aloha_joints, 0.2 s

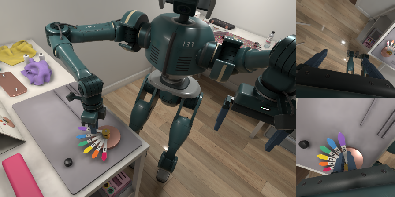R joints 92 39 -100 104 -90 81 -45, 445 -150 57, 0 0 -100, -94 -35 0, 11. L joints 141 48 -123 87 122 -100 32, 454 305 322, 0 0 -100, 0 -100 0, 110. Torso joints 330. Base. Camera 840 193 664, -72 -26 -65, -43 90 12
[2.467, 0.836, -2.152, 1.525, 2.123, -1.738, 0.563, 1.00, 1.609, 0.686, -1.747, 1.823, -1.579, 1.417, -0.790, 0.10, 0.330, 0.000, 0.000, 0.000]

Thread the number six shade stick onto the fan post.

[2.467, 0.836, -2.152, 1.525, 2.123, -1.738, 0.563, 1.00, 1.602, 0.683, -1.750, 1.823, -1.586, 1.411, -0.787, 0.00, 0.330, 0.000, 0.000, 0.000]
